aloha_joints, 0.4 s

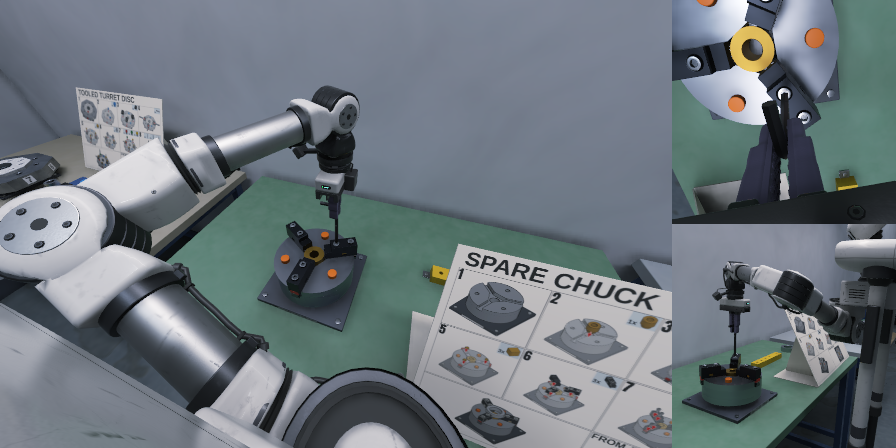R joints -86 112 75 112 64 95 56, 622 174 265, 0 0 -100, 100 6 0, 8. Torso joints 669. Base. Camera 247 29 614, 67 25 -70, 35 -94 0
[-1.498, 1.953, 1.303, 1.958, 1.120, 1.658, 0.974, 0.07, 0.669, 0.000, 0.000, 0.000]

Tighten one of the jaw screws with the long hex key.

[-1.503, 1.954, 1.296, 1.966, 1.114, 1.663, 0.000, 0.00, 0.668, 0.000, 0.000, 0.000]
